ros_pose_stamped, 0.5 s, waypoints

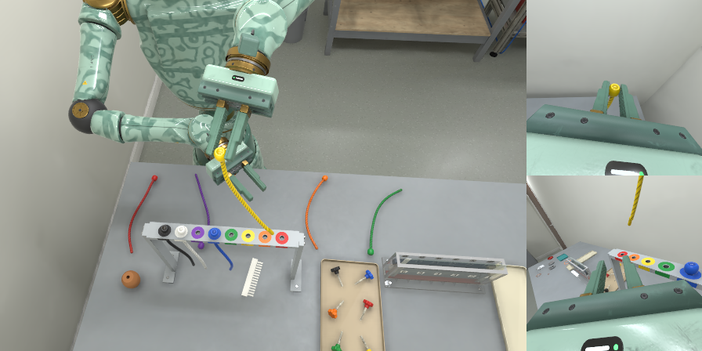R 567 81 372, 83 54 -13, 55 -84 0, 30. L 652 26 673, 83 -39 -39, -43 -90 -1, 18. Base. Camera 960 49 1109, -51 7 -86, 14 99 0
right_pose: {position: {x: 0.5666, y: 0.0810, z: 0.3716}, orientation: {x: -0.721, y: -0.214, z: -0.631, w: 0.188}}
right_gripper: {position: 0.0303}
left_pose: {position: {x: 0.6520, y: 0.0264, z: 0.6726}, orientation: {x: 0.811, y: -0.187, z: 0.542, w: 0.118}}
left_gripper: {position: 0.0183}
base: {forward: 0.0000, left: 0.0000, turn_left: 0.000}

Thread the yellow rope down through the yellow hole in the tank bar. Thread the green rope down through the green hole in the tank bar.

right_pose: {position: {x: 0.5666, y: 0.0811, z: 0.3712}, orientation: {x: -0.723, y: -0.209, z: -0.632, w: 0.184}}
left_pose: {position: {x: 0.6280, y: -0.0066, z: 0.6474}, orientation: {x: 0.810, y: -0.188, z: 0.541, w: 0.123}}
left_gripper: {position: 0.0000}
base: {forward: 0.0003, left: 0.0002, turn_left: 0.000}
